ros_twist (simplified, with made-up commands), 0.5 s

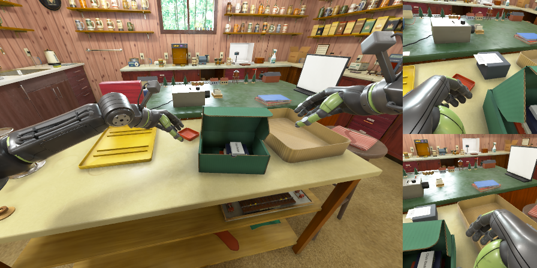R 519 -192 244, 29 57 -77, 95 -30 13, 52, tips 15 13 124, 21 80 125, 4 80 125, -13 81 122, -27 83 109. L 548 168 143, 20 -64 -74, -96 -29 -1, 70, tips 15 -4 124, 21 -89 125, 4 -90 126, -12 -90 122, -27 -88 110. Base. Head 10 32. Camera 109 15 415, 84 14 -52, 17 -99 0

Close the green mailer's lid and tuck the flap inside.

right_twist: {linear: {x: 0.025, y: 0.137, z: 0.120}, angular: {x: -0.42, y: -0.21, z: 0.20}}
right_gripper: {position: 0.052}
right_thumb: {thumb_x: 0.000, thumb_y: 0.000, thumb_z: 0.000}
right_index: {index_x: 0.000, index_y: 0.000, index_z: 0.000}
right_middle: {middle_x: 0.000, middle_y: 0.000, middle_z: 0.000}
right_ring: {ring_x: 0.000, ring_y: 0.000, ring_z: 0.000}
right_little: {little_x: 0.000, little_y: 0.000, little_z: 0.000}
left_twist: {linear: {x: 0.111, y: -0.001, z: -0.054}, angular: {x: 0.17, y: 0.02, z: -0.67}}
left_gripper: {position: 0.071}
left_thumb: {thumb_x: 0.000, thumb_y: 0.000, thumb_z: 0.000}
left_index: {index_x: 0.000, index_y: 0.000, index_z: 0.000}
left_middle: {middle_x: 0.000, middle_y: 0.000, middle_z: 0.000}
left_ring: {ring_x: 0.000, ring_y: 0.000, ring_z: 0.000}
left_little: {little_x: 0.000, little_y: 0.000, little_z: 0.000}
cmd_vel: {linear: {x: 0.000, y: 0.000}, angular: {z: 0.000}}
head: {pan: 0.00, tilt: 0.00}
